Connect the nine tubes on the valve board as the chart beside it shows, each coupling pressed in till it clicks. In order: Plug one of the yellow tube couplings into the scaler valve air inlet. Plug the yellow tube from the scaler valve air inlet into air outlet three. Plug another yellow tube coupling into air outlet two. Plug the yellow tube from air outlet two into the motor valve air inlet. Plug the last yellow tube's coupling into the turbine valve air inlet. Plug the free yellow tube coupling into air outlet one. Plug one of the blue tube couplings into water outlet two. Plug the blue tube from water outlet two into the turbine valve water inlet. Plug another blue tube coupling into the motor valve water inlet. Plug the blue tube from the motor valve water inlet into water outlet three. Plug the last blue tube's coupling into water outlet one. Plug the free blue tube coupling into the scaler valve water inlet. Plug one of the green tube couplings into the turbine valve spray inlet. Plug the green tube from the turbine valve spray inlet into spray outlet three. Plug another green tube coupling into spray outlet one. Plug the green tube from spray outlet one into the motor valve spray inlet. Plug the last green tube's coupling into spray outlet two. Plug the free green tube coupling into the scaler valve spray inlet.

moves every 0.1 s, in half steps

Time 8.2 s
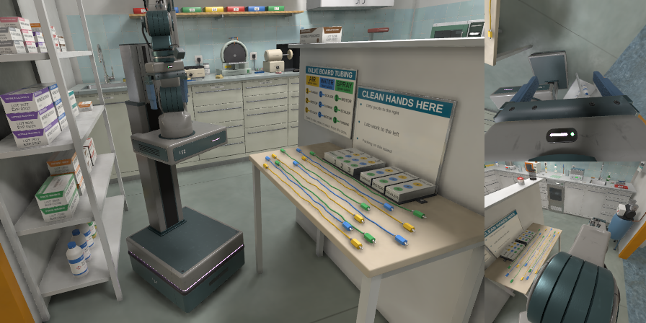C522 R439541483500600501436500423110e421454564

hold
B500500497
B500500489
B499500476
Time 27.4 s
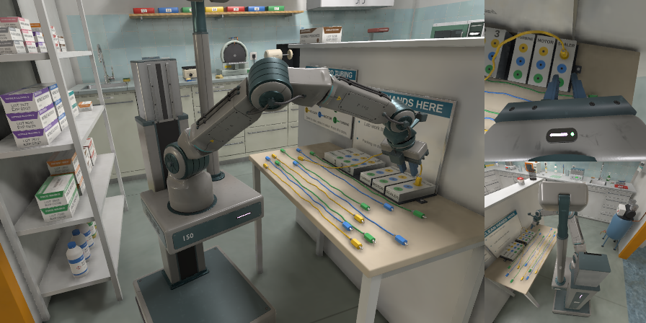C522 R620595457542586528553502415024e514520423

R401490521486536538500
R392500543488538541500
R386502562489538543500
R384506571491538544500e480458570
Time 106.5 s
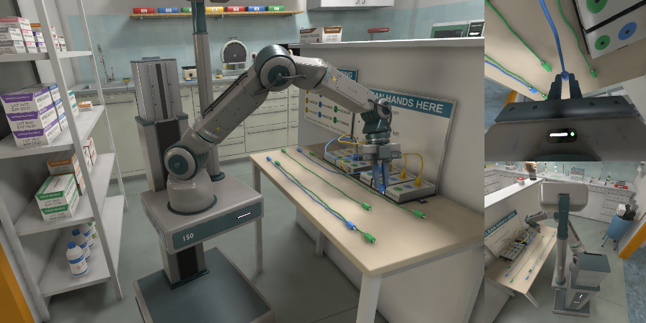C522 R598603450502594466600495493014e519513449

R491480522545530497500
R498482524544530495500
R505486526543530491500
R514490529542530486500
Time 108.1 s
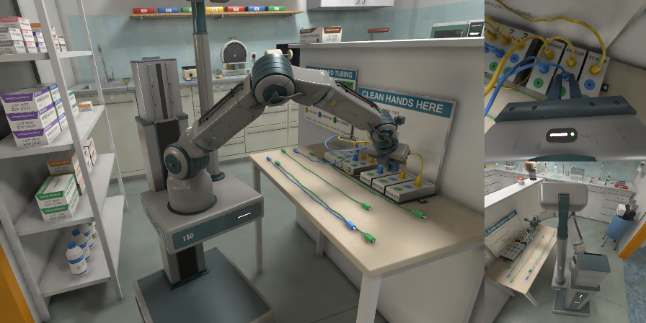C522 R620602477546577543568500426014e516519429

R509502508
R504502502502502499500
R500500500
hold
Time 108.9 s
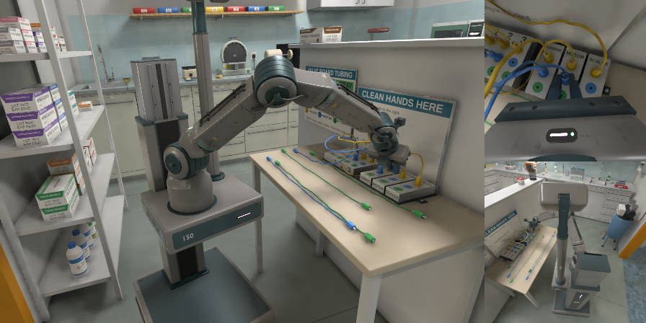C522 R621603478547577543567501425014e517520429

R500524497
R499520498
R500520500
R500524500
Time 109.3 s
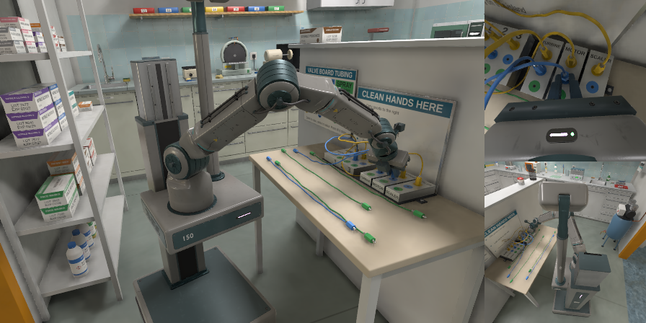C522 R621607478548577543567501425014e519522429

R500528500
R500532500
R500530500498500504500
hold
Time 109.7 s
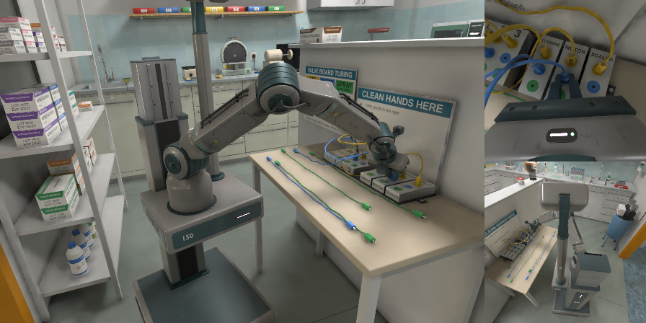C522 R621609478548576544567500425014e519523428

R500510500
R500500500
R500496500
hold
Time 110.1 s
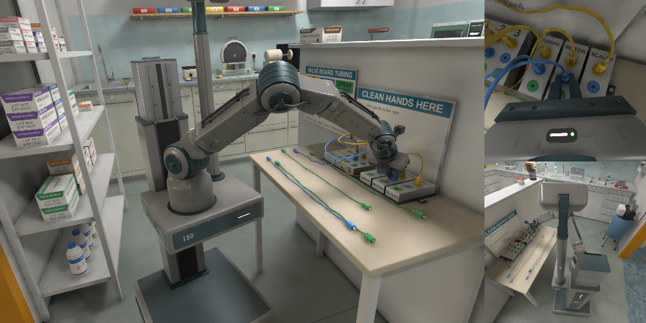C522 R621609478547577543567501425014e519523429

hold
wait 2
R498496501500500500510
hold
hold
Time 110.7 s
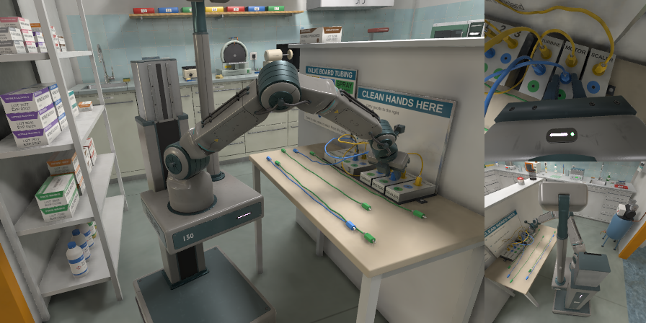C522 R621608478547577543567501425024e519522429

R499502498
R492492493
R482472483
R469450471498504501500
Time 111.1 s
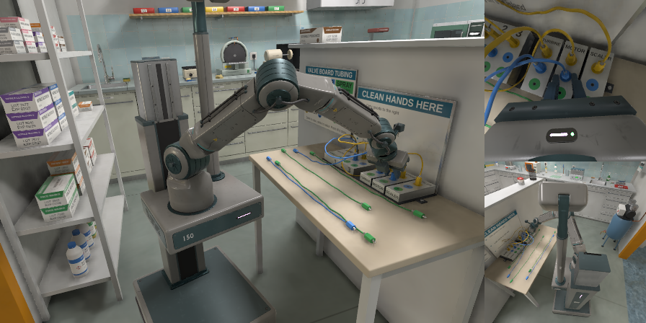C522 R620606477547577543567501425024e517521428

R457434459495508504500
R447430452492514509500
R440436450491520514500
R437452462488528521500
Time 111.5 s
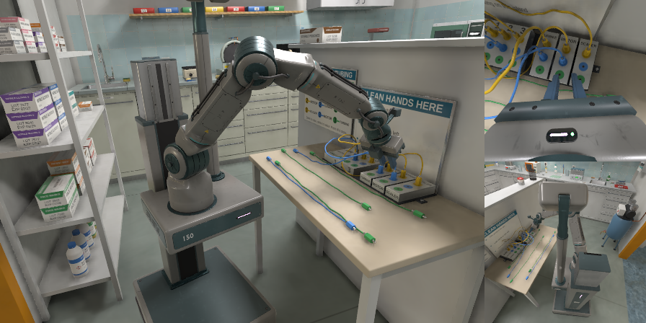C522 R609592467546582534559500419024e504507431

R434472484489536528500
R429488515489540533500
R424498542493542535500
R420502564496544538500
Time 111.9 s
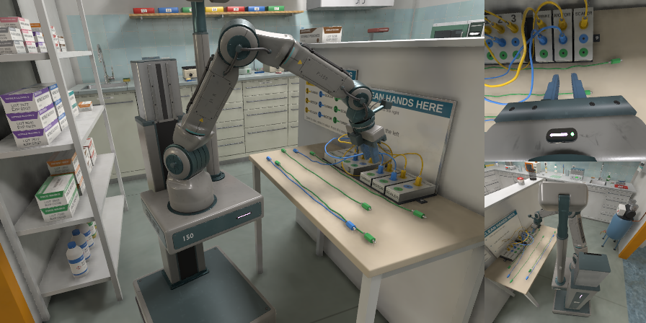C522 R595588469534592517534505406024e496496448

R420504577497544540500
R419506582497544540500
R418506584497544540500
R418506584499544538500
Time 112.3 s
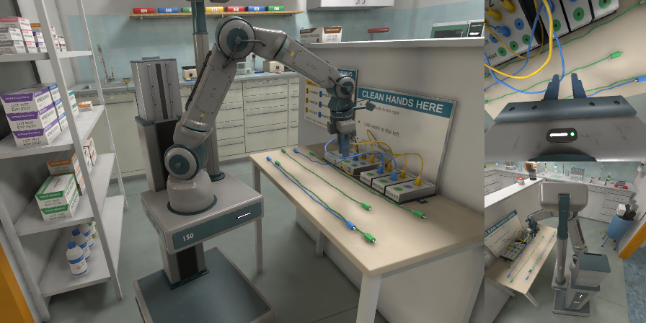C522 R577589485511599507500507400024e494493460

R419504585499544538500
R425506590501542539500
R435512598506542538500
R453520605513542535500
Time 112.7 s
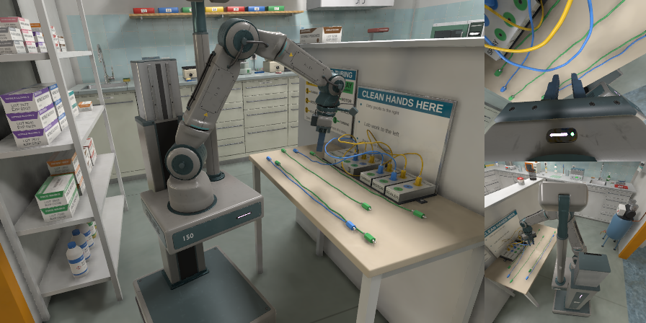C522 R563590501489599507471503404024e497495467

R471526616518544531500
R483530622523544531500
R493532628526544528500
R497534630527544527500
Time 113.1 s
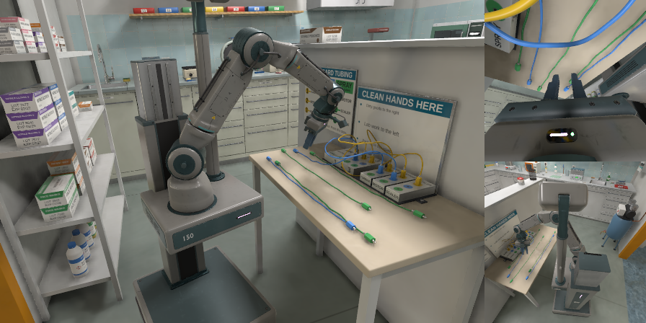C522 R557596529471591529438505422024e507502472

R499534630527544527500
R501534626529544526500
R502534620528544524500
R503532605527540523500
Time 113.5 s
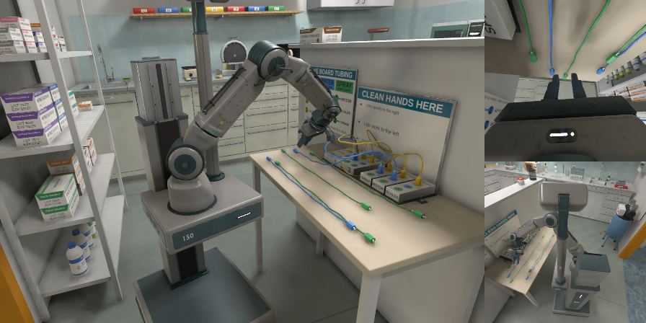C522 R557604555468577554416503446024e518511476

R504530582523536518500
R507526552520528513500
R504520529515520506500
R503514510508512501500
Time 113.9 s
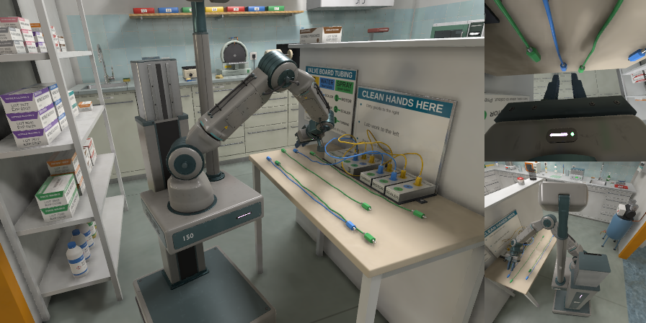C522 R557609568472566570407499464024e524518476

R501506502
hold
hold
hold
hold
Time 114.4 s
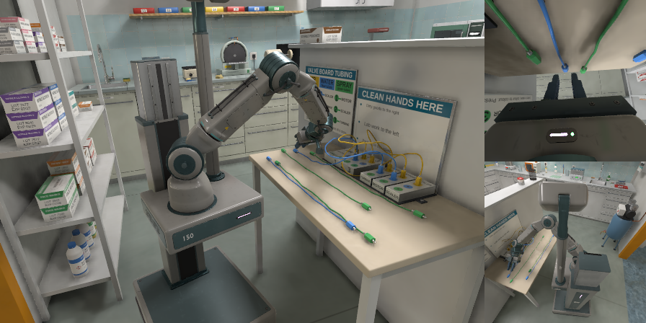C522 R557610568474565572406500466024e524518475

R497508510501500502500
R493518520
R490524527
R490524527502500499500
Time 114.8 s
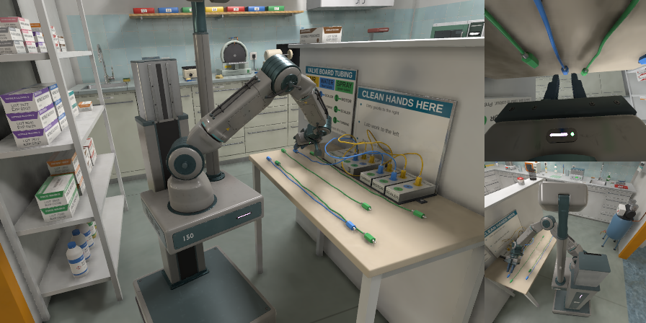C522 R556613572474564572406499466024e526521477

R491522524
R493518520
R495510514
R498506507
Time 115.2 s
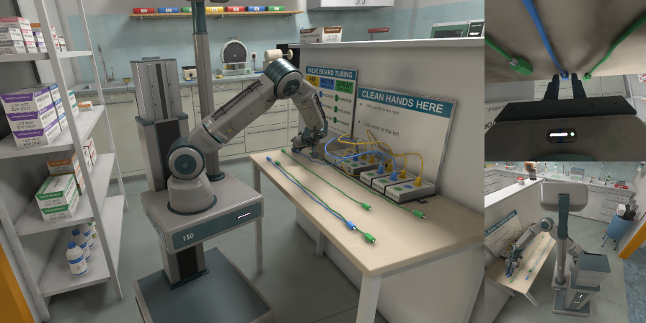C522 R554617576474564572406500466024e528524479

R500502503
hold
R500500500500500500476
hold
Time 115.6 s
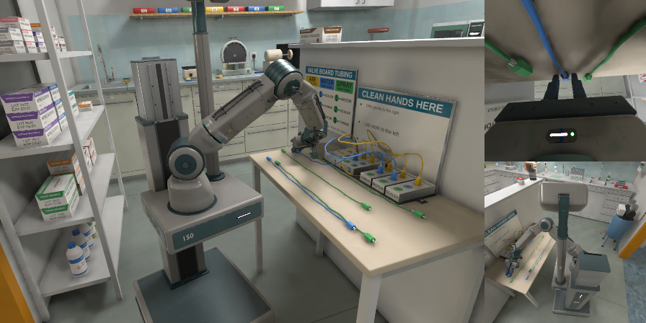C522 R554618576474564572406500466019e528524479

hold
hold
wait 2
R500482497493496498500
R501468492488490494500
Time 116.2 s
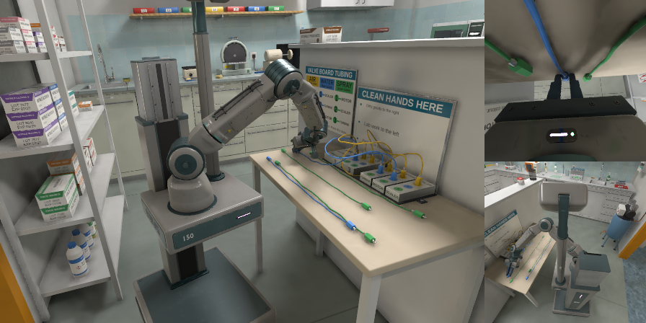C522 R554618576474564572406500466016e527523480

R501458482479482488500
R506462468474478485500
R514466455470476480500
R519472441468472477500
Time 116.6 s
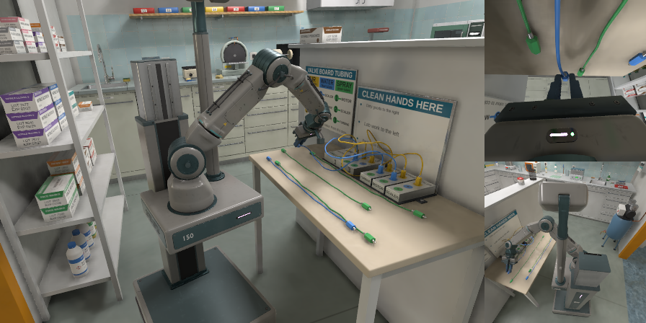C522 R556609570472579555412503452016e519515486

R522476432465470473500
R524478428464470472500
R525478427464470472500
R527478425464470472500
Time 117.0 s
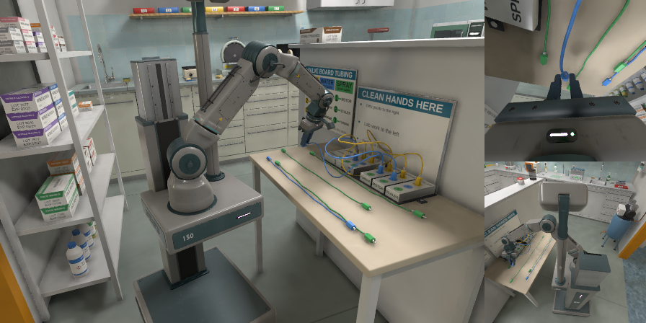C522 R561604555481594528426505433016e511509489

R530480426466470471500
R535484427467470469500
R543488431471468467500
R552490432475468463500
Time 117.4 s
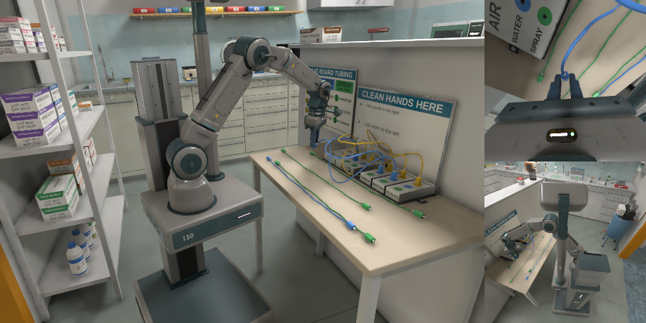C522 R569600540499600503443502418016e505504491

R557492433479470461500
R563494434480470460500
R564496435482470459500
R564496438483470458500
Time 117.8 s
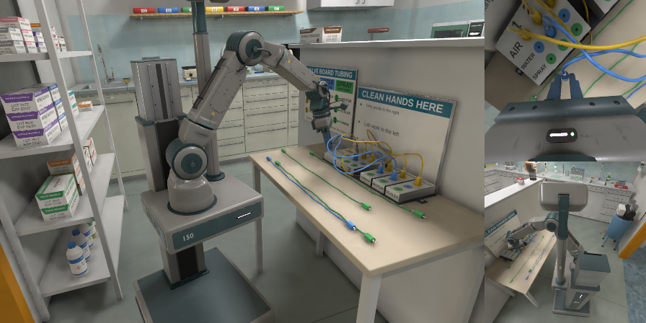C522 R582599526528596492464503407016e500500489

R564496445483470460500
R567500453487474465500
R569506466490478470500
R568512477494482475500
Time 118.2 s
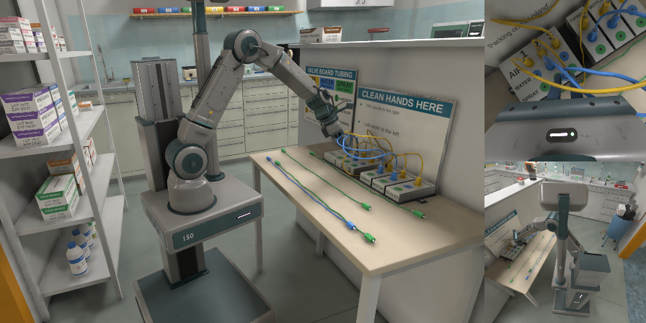C522 R596599516553584492483501401016e499500490

R560514488496486481500
R552516493496488485500
R540510497499492488500
R526506498500496493500
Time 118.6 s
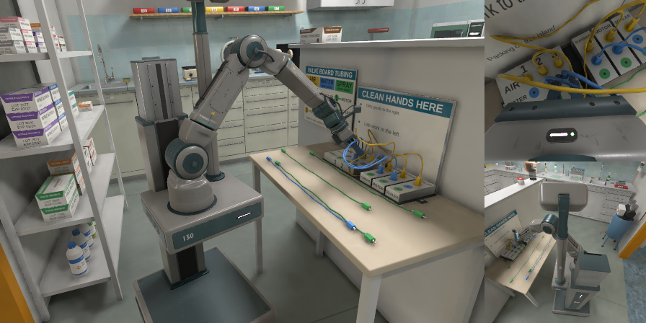C522 R608602514563578495492500400016e503504494

R512502499
hold
hold
hold
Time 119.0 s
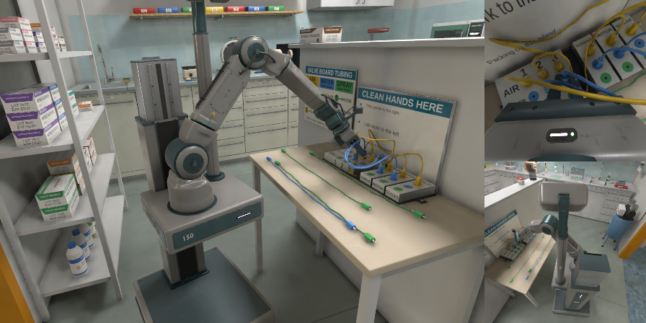C522 R609602514564577495493500400016e504505495

hold
R501512502
R501522502
R500524500
R499520498
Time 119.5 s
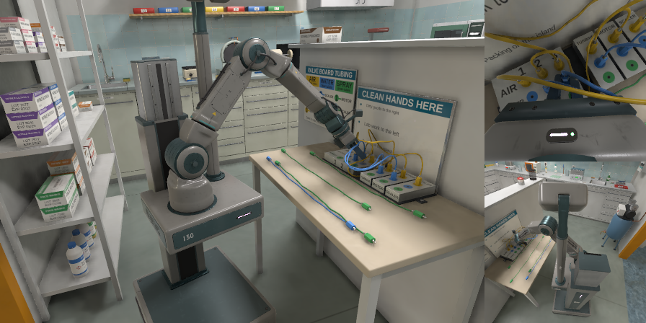C522 R609605514564577495492500400016e505507497

R500522500
R500524500
R500530500
R500534500
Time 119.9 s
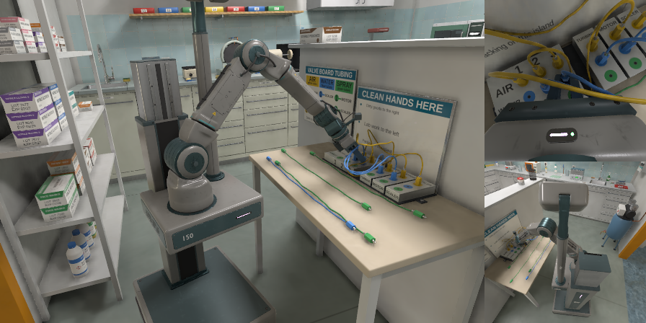C522 R609608514565576495492500400016e505508500

R501532502
R500520500
R500510500
R500500500
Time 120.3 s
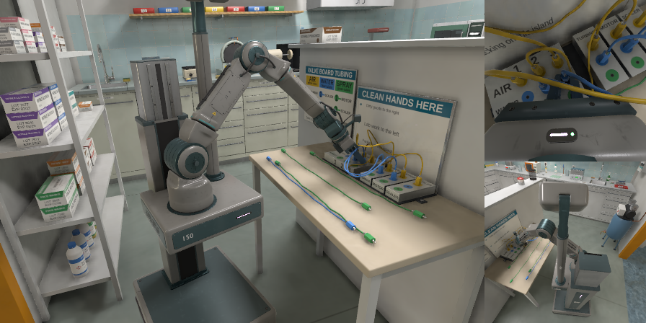C522 R609609514566575495492500400016e505509501

R500496500
hold
hold
R500496500500500500510
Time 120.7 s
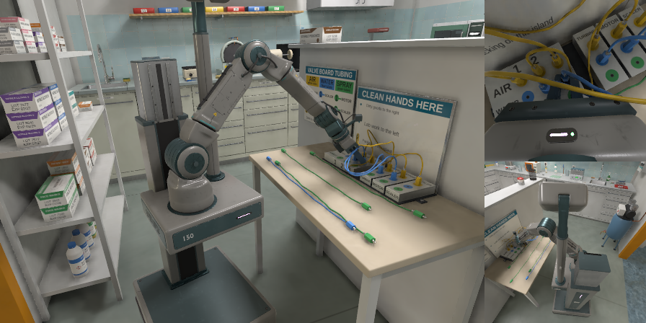C522 R609609514564577495492500400016e506508499

R500496500500500500508
hold
hold
R496498501
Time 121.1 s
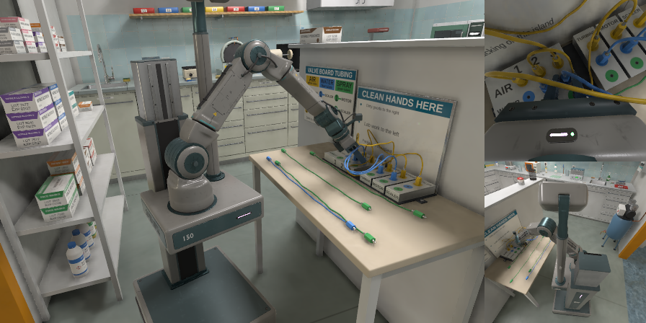C522 R609608514564577495492500400024e506508499

R484482502
R467462502501500502500
R448442504501504504500
R435432503502506509500
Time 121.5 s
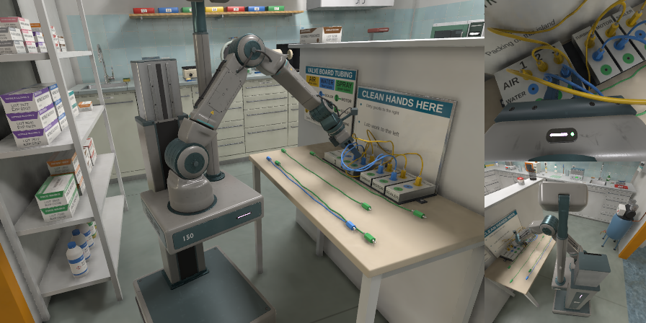C522 R603601515563578495491500400024e500502495

R422434506502512516500
R415444506505518524500
R412466513508522531500
R412488516513528538500
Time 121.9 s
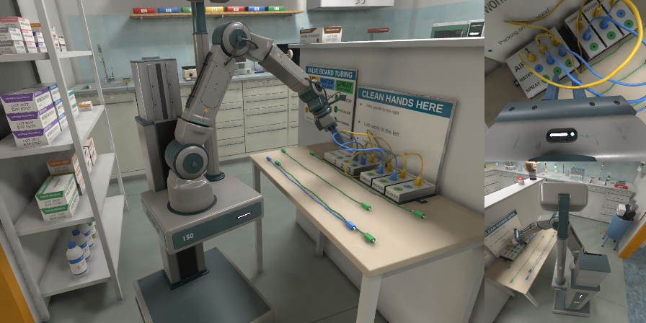C522 R586590516550586491480502402024e490494487

R417508522515530541500
R423516530519532543500
R427522532521532542500
R428524534522532543500
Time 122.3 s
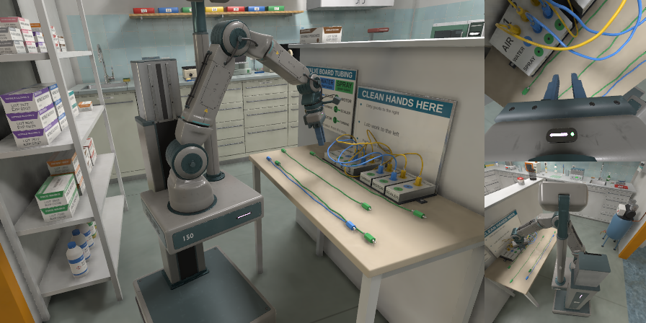C522 R569592522521598495457505410024e490494484

R428522534524532542500
R429522535524534542500
R427522536524532539500
R429522538529532536500
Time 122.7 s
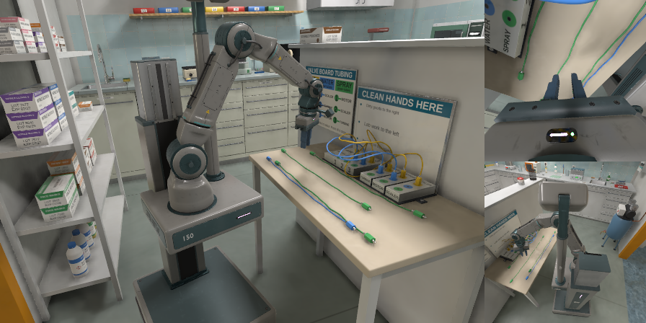C522 R554597529492599510436503423024e493495483

R429522538534532532500
R430524540535532531500
R429524542539532529500
R431522544540534527500
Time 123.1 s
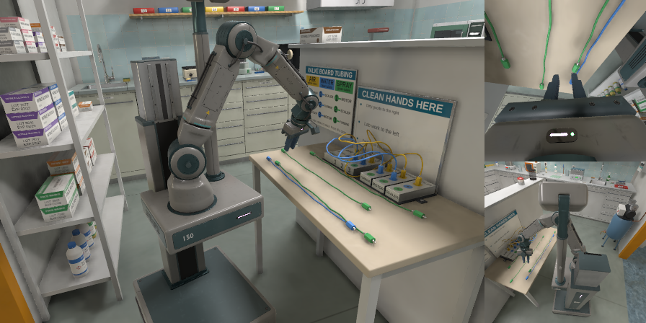C522 R539602537477590537420504441024e494495478

R435522540539534526500
R442524536536532525500
R454526529533526521500
R467524522526522515500
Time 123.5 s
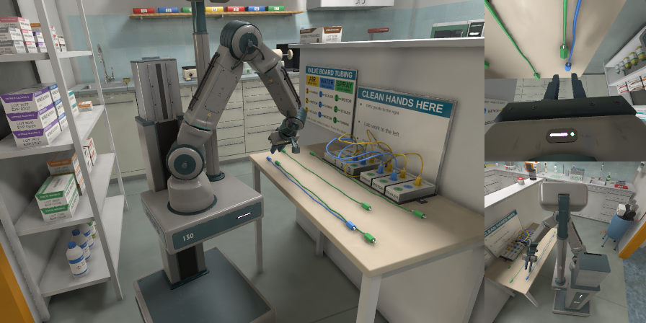C522 R527607545474572564408502461024e498496472

R482520513520516510500
R492514506512510506500
R498508501
hold
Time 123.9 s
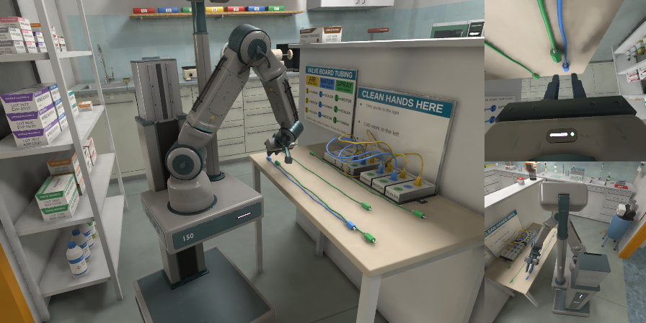C522 R524610547476565572405500469024e503499469

hold
hold
hold
R494510509
R490518517503500500500
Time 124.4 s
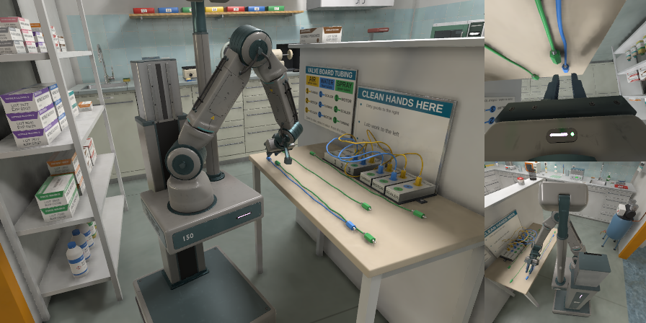C522 R523611548476565572405500468024e504499469

R489524523
R491526524
R491522524
R494516519
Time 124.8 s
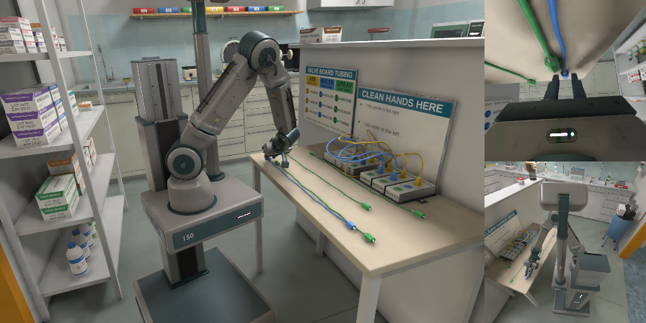C522 R521616553476564573405500468024e510504471

R496510511
R498506507
R498502504
hold
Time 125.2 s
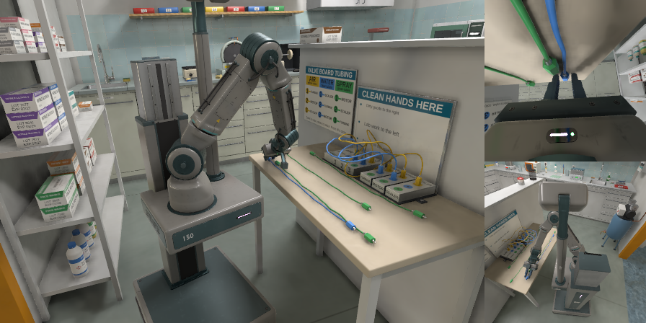C522 R521617554476564573405500469024e511505472

hold
R499500498500500500476
hold
R500500500
hold
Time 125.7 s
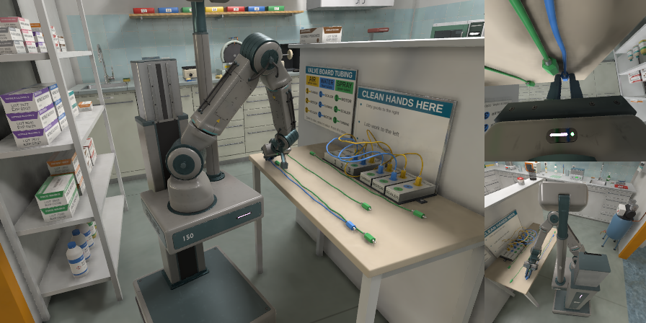C522 R521617554476564573405500469016e511505472

hold
hold
R500484497493496498500
R502468496486490495500
R510460493480484490500
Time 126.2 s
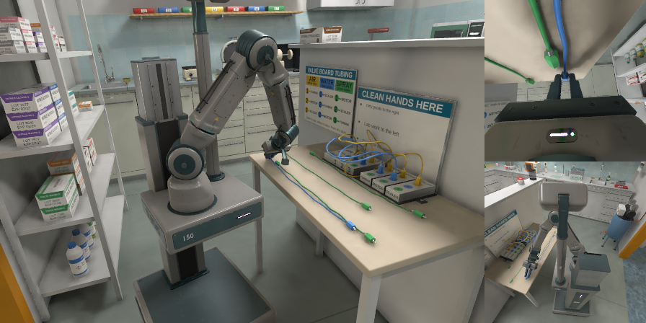C522 R521614554475567569406500465016e507501474

R520462487474478485500
R532466483470474480500
R543472481468472477500
R555478477465470476500
